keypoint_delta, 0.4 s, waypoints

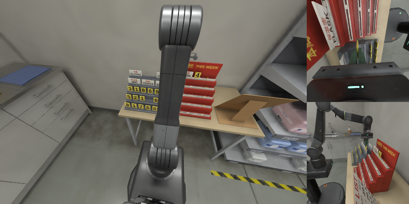R 175 413 654, 0 100 0, -17 0 -99, 4. Base. Camera 702, 0 73 69, 100 0 0

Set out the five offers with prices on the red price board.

R629423524501500496503500505 B500500500
